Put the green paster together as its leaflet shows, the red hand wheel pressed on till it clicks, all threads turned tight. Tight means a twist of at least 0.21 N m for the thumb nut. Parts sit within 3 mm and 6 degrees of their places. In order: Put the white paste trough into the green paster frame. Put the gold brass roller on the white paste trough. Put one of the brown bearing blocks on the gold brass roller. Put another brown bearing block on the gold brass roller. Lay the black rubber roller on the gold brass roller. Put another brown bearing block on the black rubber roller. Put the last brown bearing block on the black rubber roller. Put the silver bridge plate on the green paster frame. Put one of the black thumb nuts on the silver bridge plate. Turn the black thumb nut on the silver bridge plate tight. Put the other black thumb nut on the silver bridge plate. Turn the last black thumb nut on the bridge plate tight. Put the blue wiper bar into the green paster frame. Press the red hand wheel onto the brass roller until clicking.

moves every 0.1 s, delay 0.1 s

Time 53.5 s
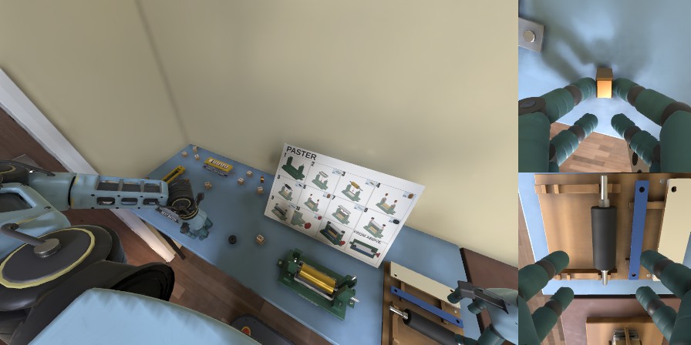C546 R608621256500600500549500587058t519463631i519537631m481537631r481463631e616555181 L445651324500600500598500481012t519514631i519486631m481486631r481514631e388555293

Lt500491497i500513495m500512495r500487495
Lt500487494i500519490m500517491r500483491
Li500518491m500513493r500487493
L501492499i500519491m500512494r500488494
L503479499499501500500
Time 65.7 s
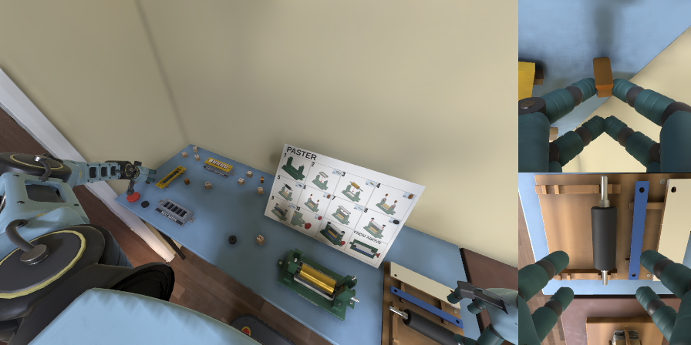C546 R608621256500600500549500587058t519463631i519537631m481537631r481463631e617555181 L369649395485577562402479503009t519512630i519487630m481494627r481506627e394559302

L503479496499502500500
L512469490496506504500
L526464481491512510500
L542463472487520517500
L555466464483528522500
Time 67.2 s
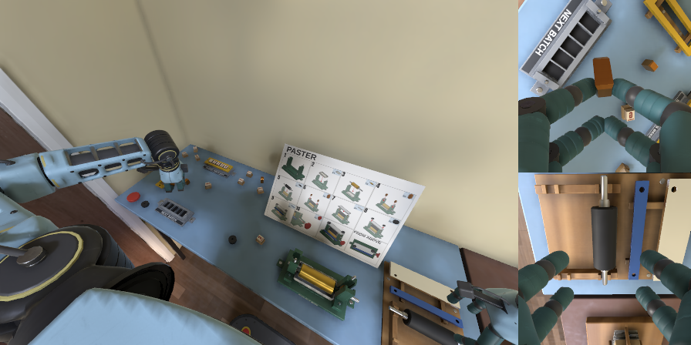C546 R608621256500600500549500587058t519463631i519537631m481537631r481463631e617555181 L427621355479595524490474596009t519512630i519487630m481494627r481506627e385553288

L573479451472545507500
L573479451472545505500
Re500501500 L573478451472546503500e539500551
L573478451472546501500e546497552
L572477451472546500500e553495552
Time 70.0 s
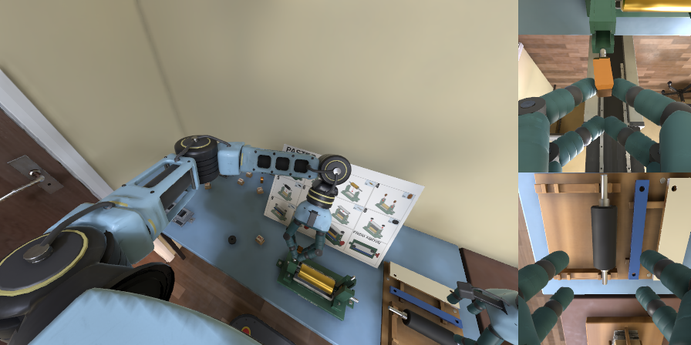C546 R608621256500600500549500587058t519463631i519537631m481537631r481463631e616555181 L523612291470579446587500451009t518512630i519487630m481494627r481506627e463566327

hold
L498505501498501496500
L497511502496501492500
L497516502495501491500
L497517501496500493500
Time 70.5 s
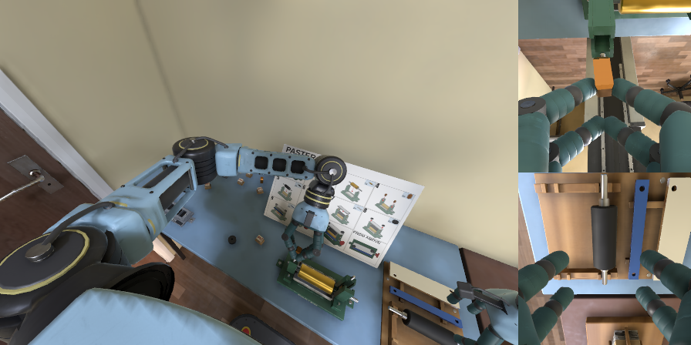C546 R608621256500600500549500587058t519463631i519537631m481537631r481463631e616555181 L523614291472579445587496450009t518512630i519487630m481494627r481506627e461567327

L497517500498500496500
L498517500
L499516499
L499515499
L499510500
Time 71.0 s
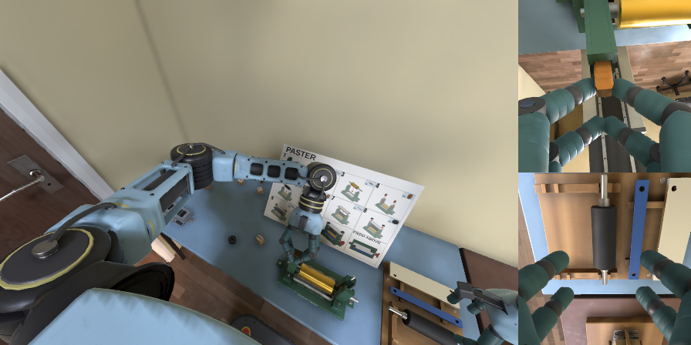C546 R608621256500600500549500587058t519463631i519537631m481537631r481463631e616555181 L522621291477578442586489451009t518512630i519487630m481494627r481506627e459571326

L498506500
hold
hold
hold
hold
R498511500t500488500i500512500m500512500r500488500 L499499500t500495498i500510496m500505498r500495498
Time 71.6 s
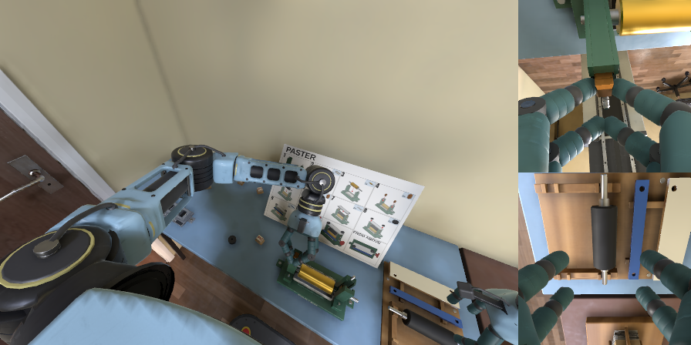C546 R608621256500600500549500587058t519463631i519537631m481537631r481463631e616555181 L522623291477579443586489451009t518512630i519487630m481494627r481506627e459572326

R498524500 L499498500t500499500i500499500m500499500r500499500
R498541499t500490500 Lt500502500i500498500m500498500r500502500
R498550499500500499500r500495500 L498496500t500504500i500496500m500496500r500504500
R497548499 L496485501500500499500t500511500i500491500m500489501r500512501
R497539499 L492472505500501499500i500491500m500487502r500513502
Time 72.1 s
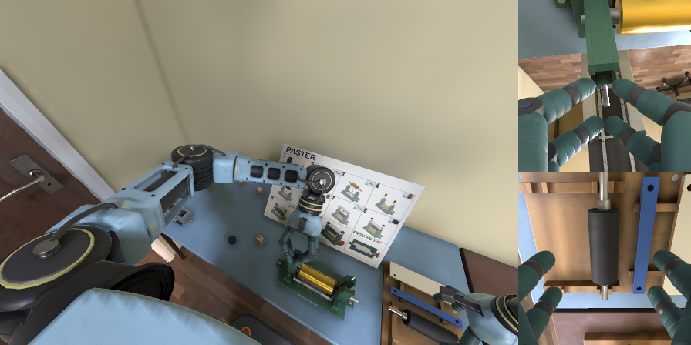C546 R607634256500600499549501587082t519451631i519549631m481548631r481452631e616558183 L522623291477579443586489451016t518515630i519484631m481491628r481509628e459572326

R498524499 L479461516500502498500m500488502r500512502
L464456528500504496500i500497500m500492502r500508502
L450460539501505495500r500505501
L441468546503506495500m500497501r500503501
L436482549505506495500t500501501r500502501
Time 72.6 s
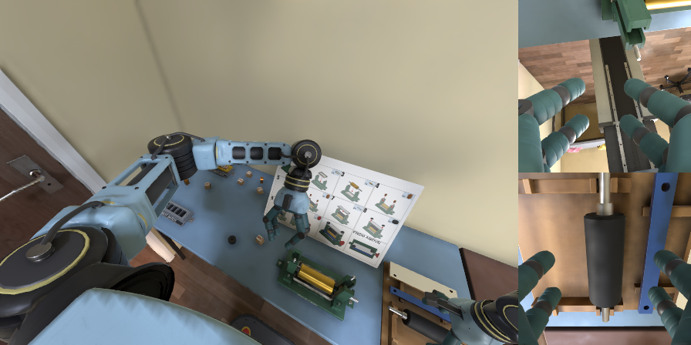C546 R607642256500600500549500587082t519451631i519549631m481549631r481451631e617560185 L511608301479580444584486447032t518524630i519476631m481477630r481523630e449566328

L434495551507506494500
L432505552509505494500e439489486
L432511552510504494500e442490482
L432514552511504495500e446491479
L432515552511504495500e452493477
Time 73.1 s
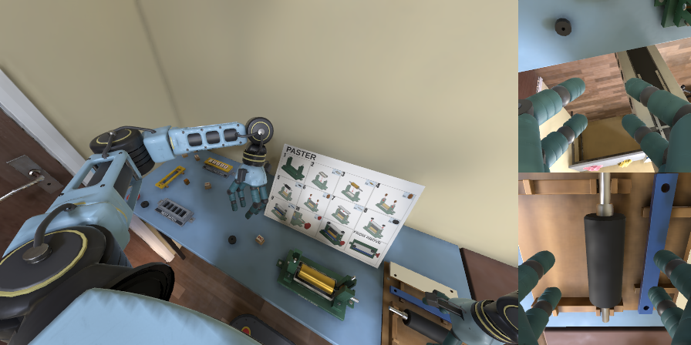C546 R607642256500600500549500587082t519451631i519549631m481549631r481451631e617560185 L487607322484587454579484441033t518525631i519476631m481476631r481524631e425561325

L432516552511504495500e457494476
L432516552512505495500e462494476
L432517552512505495500
L432516552512505495500
L432516552512504495500
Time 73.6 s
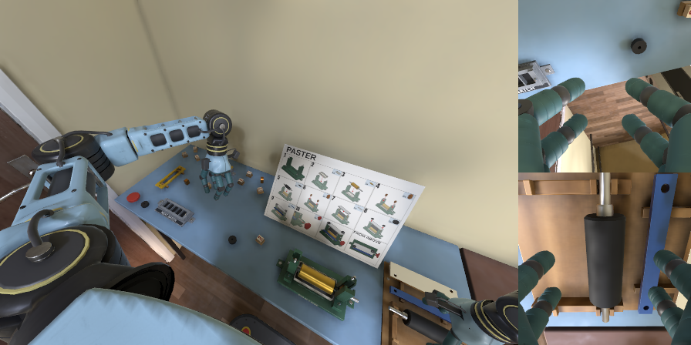C546 R607642256500600500549500587082t519451631i519549631m481549631r481451631e617560185 L461614343489594468574487435033t518525631i519476631m481476631r481524631e407558316

L432516552513504495500
L432516552513504495500
L432516552513505496500
L432516552513505496500
L433516552513505496500
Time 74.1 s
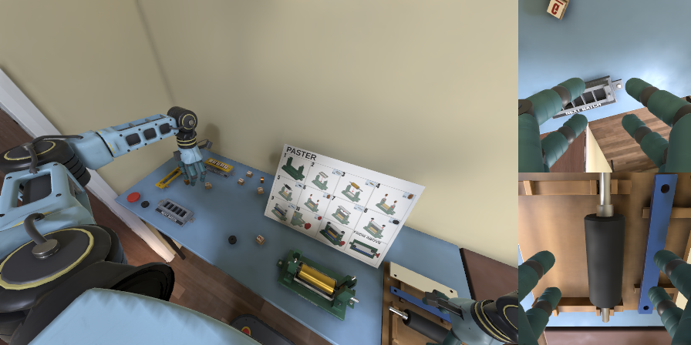C546 R608642256500600500549500587082t519451631i519549631m481549631r481451631e617560185 L436621365495599483570491429033t518525631i519476631m481476631r481524631e399557309

L436516548512504497500
L442514544511504497500
L455511533509503498500
L468507523507502499500
L482504513505501500500
